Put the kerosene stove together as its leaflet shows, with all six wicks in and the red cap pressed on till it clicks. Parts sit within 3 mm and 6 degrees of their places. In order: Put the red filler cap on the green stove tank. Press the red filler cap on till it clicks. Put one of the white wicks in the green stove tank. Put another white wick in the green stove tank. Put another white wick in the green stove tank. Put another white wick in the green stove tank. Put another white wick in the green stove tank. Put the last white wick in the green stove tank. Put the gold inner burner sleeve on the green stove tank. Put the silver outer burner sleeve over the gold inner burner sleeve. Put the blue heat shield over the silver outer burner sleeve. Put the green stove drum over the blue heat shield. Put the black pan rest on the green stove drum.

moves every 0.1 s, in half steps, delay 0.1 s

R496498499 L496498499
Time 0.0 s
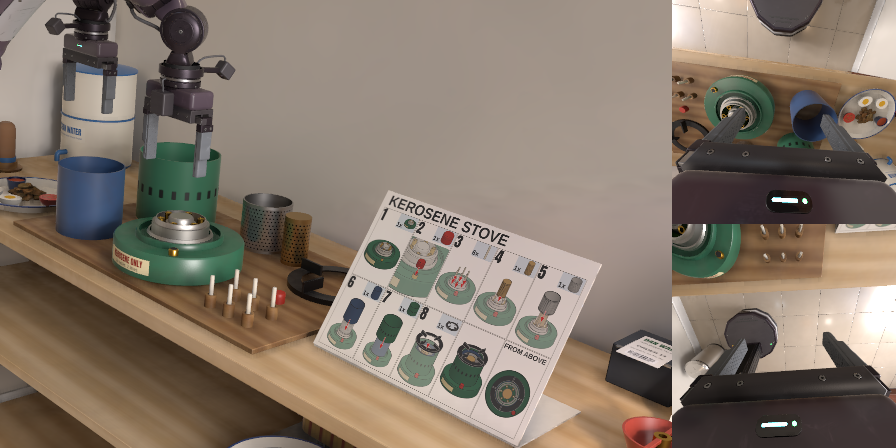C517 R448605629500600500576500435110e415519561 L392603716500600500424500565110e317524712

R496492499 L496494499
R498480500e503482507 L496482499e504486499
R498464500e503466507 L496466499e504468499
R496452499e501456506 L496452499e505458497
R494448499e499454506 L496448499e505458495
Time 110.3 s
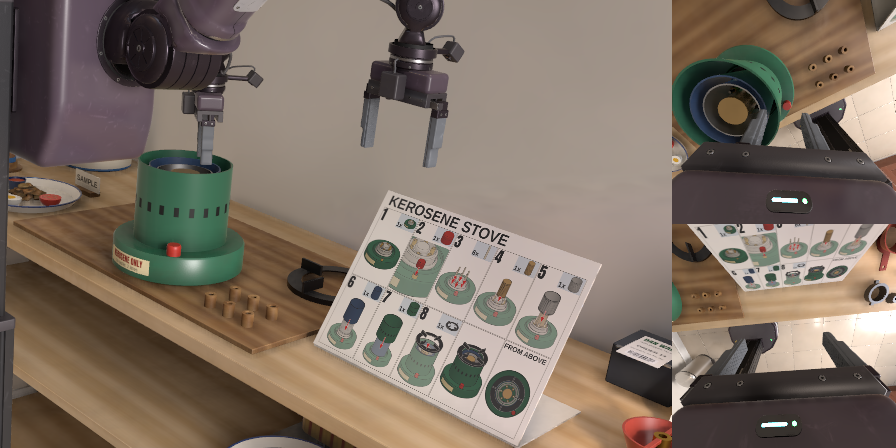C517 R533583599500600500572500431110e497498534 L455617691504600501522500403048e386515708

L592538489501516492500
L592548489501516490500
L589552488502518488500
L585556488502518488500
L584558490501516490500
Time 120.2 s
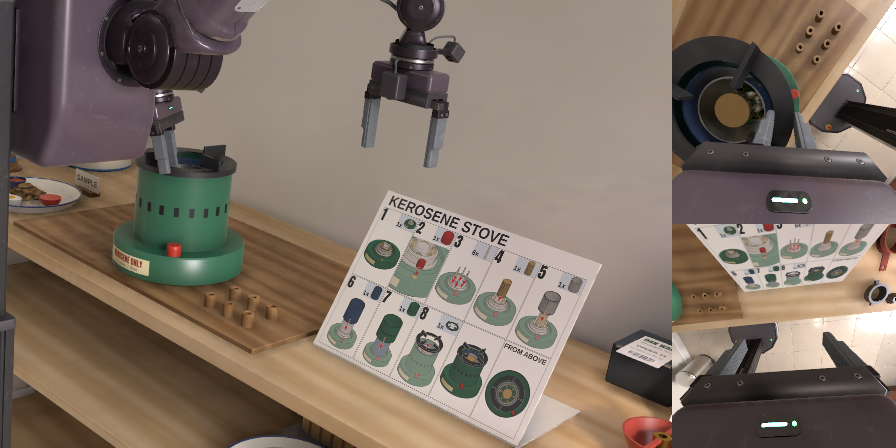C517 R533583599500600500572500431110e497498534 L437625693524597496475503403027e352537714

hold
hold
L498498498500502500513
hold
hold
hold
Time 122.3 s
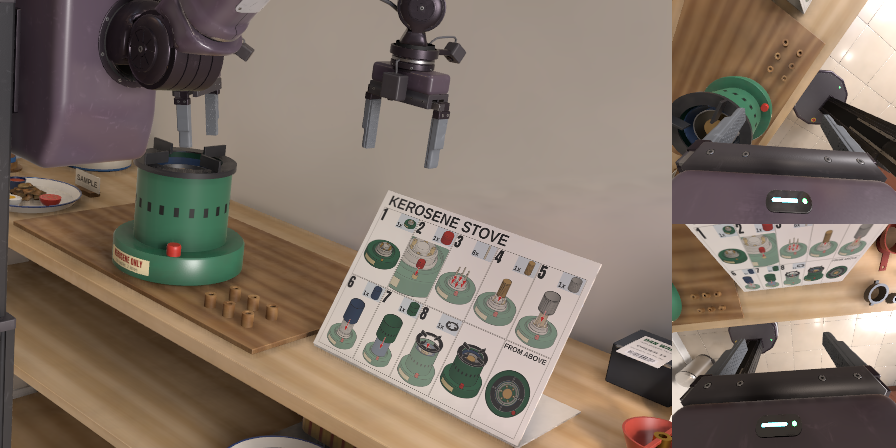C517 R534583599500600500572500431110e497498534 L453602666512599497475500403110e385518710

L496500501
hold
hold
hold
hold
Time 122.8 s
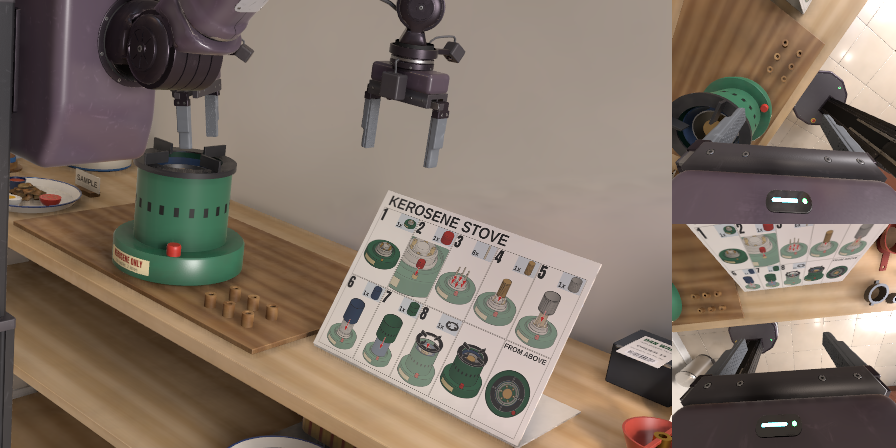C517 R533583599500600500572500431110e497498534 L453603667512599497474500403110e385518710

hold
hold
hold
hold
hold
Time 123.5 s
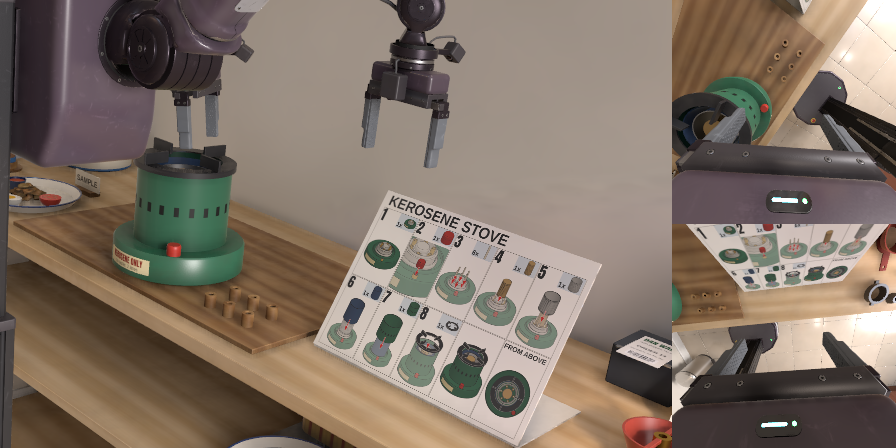C517 R533583599500600500572500431110e497498534 L453603667512599497474500403110e385518710

done
